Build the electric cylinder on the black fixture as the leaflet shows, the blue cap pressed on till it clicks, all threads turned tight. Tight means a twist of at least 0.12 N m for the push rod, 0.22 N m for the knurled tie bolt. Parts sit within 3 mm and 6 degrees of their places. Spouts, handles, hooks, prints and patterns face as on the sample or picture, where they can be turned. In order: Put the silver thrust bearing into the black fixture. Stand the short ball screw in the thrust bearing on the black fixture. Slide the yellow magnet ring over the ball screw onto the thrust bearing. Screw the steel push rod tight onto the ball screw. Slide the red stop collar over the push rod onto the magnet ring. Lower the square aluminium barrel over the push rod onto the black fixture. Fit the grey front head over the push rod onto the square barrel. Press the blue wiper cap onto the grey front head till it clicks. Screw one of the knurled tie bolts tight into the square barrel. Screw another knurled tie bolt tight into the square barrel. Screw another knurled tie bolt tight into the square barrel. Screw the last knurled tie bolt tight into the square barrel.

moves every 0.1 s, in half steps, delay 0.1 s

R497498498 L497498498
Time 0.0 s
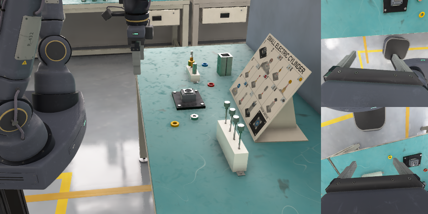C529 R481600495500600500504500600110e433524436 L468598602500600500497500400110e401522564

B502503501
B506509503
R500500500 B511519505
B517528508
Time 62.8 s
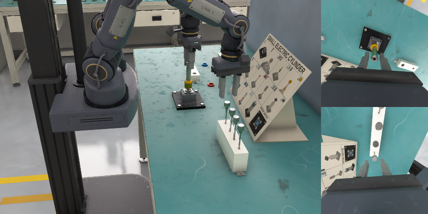C529 R551628498500600500405500469035e485532481 L526633573500600500465500594032e496546639

L497466500
L499442504500492500500
L505432511500484500517
L515454523500478500500
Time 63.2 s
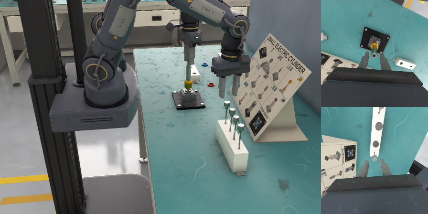C529 R551628498500600500405500469035e485532481 L526626573500600500463500593032e493543640

L528484537500474500500
L535518547500468500500
L536538550500464500500
L534548549500462500500e513520519
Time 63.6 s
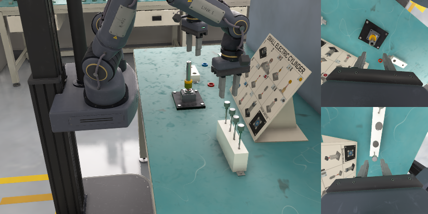C529 R551628498500600500405500469035e485532481 L531622580500600500446500584049e489541643

L533546543498462499500
L531548542500462500500
L531546542500462500500
L531546542500462500500
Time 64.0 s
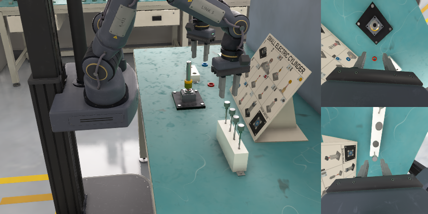C529 R551628499500600500405500469035e485531481 L539632590500600500424500565049e492545646

L530546544501462498500
L530546544501462498500
L531546542498462499500
L533552543500462500500
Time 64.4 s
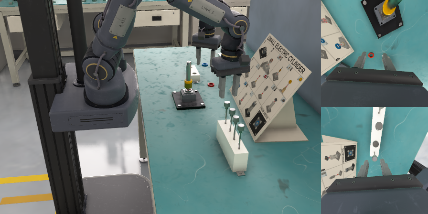C529 R551628499500600500405500469035e485531481 L546643599500600500409500541049e495549647

L532556545500462500500
L528562537501466498500
L521564529501470498500
L512554518500480500500
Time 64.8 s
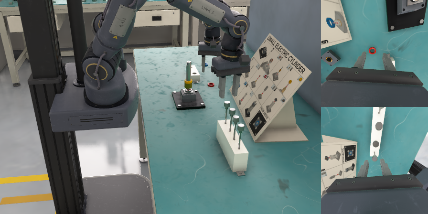C529 R551628499500600500405500469035e485531481 L552653607500600500401500517049e499556649

L506536509500490500500
L500518503
hold
hold
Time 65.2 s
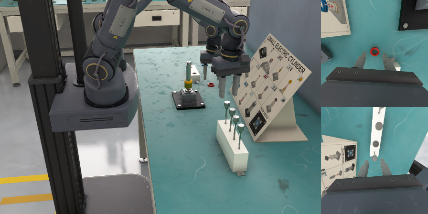C529 R551628499500600500405500469035e485531481 L555664611500600500400500504049e503560648

hold
hold
hold
L498498499
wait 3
L496512499498498499500e504512505
L496524499e509520504
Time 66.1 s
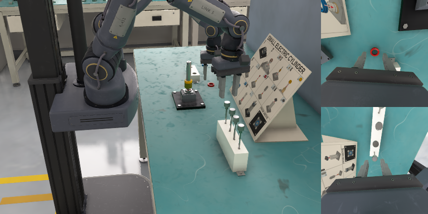C529 R551628499500600500405500469035e485531481 L555664610500600500400500504049e503560648

L497530500e512520501
L499526502501500498460e512516496
L497518500501500498460
L497506500500500500460
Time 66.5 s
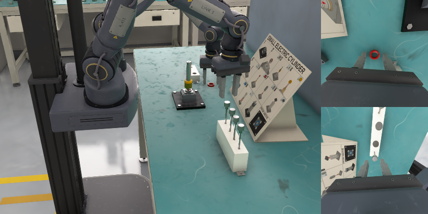C529 R551628499500600500405500469035e485531481 L555670610500600500400500503049e505564649

L497500500
hold
L498500499500500500465
hold
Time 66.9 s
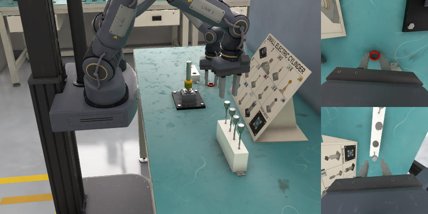C529 R551628499500600500405500469035e485531481 L554671610500600500400500503030e505564649

hold
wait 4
L497486500500498500500
L498470499500496500500
L497444498500492500500
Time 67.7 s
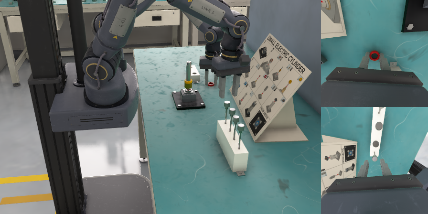C529 R551628499500600500405500469035e485531481 L554670610500600500400500503029e505564649

L492422494500488500500
L486408485500484500500
L480404476500480500500
L472406468500478500500
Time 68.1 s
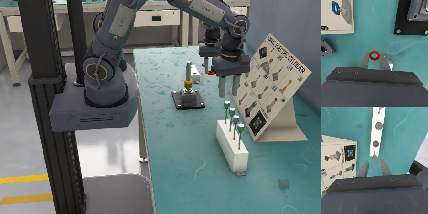C529 R551628499500600500405500469035e485531481 L553652608500600500400500492029e499555648

L463412459500478500500
L457424450500478500500
L455430443500476500500e471464479
L449440437499478502500
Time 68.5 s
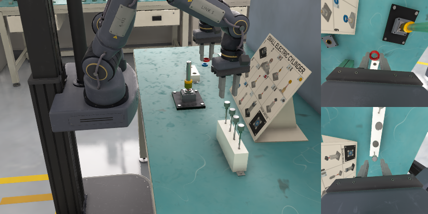C529 R551628499500600500405500469035e485531481 L545634598501600500403501476029e490543644

L444446431499478502500
L441456428499480502500
L442464429500480500500
L448476436500484500500
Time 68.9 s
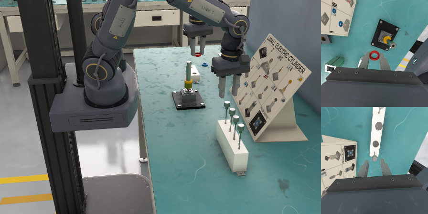C529 R551628498500600500405500469035e485532481 L533624583501600500408500460029e485536638

L455488446500488500500
L471504465
L484514484499498502500
L492512494
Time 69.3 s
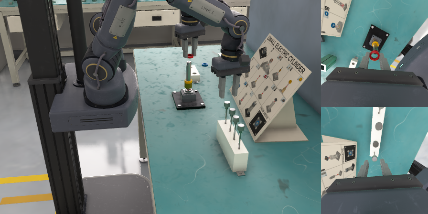C529 R551628498500600500405500469035e485532481 L526623573501600500411501454029e483533632

hold
hold
hold
L500506503
L502512501
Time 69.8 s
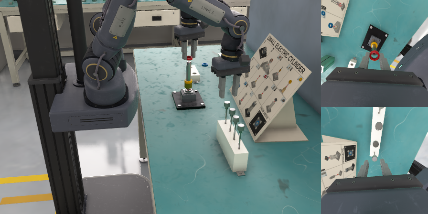C529 R551628498500600500405500469035e485532481 L525624573500600500412500453029e484533632

L502516501
L500518500500500497500
L497528500
L497538500
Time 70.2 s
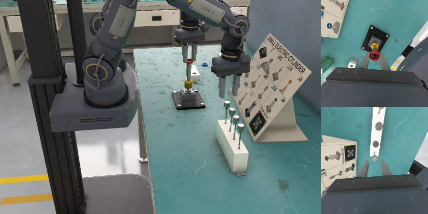C529 R551628498500600500405500469035e485532481 L526628573501600500412501453029e486534631

L499544502
L499542502
L497544500
L499542502
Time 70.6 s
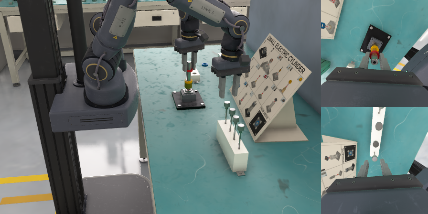C529 R551628498500600500405500469035e485532481 L526637573501600500412501453029e490537630

L499540502
L499532502
L497522500
L497514500
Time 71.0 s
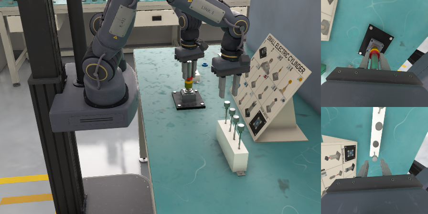C529 R551628498500600500405500469035e485532481 L526645573501600500412501453029e494540628

hold
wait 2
L499502502500498500514
hold
L499502502500500500500
